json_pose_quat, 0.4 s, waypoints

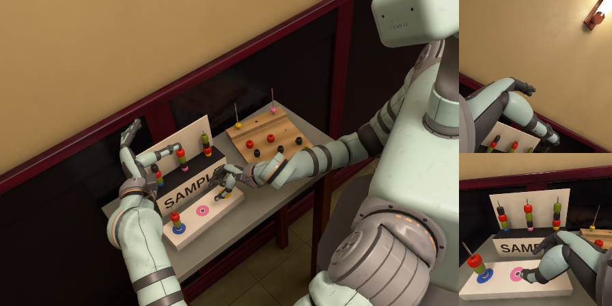R 474 -5 91, 50 57 -66, 75 -66 0, 22, tips 13 15 104, 13 64 106, 5 36 62. L 486 116 402, -7 -100 -4, -98 8 -19, 81, tips 13 10 103, 18 -89 104, 3 -89 105. Camera 17 538 962, 40 -56 -72, -87 -47 -12
{"right": {"position": [0.474, -0.005, 0.091], "rotation": [0.172, -0.830, -0.374, -0.376], "gripper": 0.022, "thumb": [0.013, 0.015, 0.104], "index": [0.013, 0.064, 0.106], "middle": [0.005, 0.036, 0.062]}, "left": {"position": [0.486, 0.116, 0.402], "rotation": [0.460, 0.439, -0.573, 0.518], "gripper": 0.081, "thumb": [0.013, 0.010, 0.103], "index": [0.018, -0.089, 0.104], "middle": [0.003, -0.089, 0.105]}}

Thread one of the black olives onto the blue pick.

{"right": {"position": [0.413, -0.151, 0.079], "rotation": [0.115, -0.880, -0.261, -0.378], "index": [0.013, 0.064, 0.105], "middle": [0.005, 0.036, 0.061]}, "left": {"position": [0.487, 0.116, 0.402], "rotation": [0.459, 0.439, -0.573, 0.518]}}
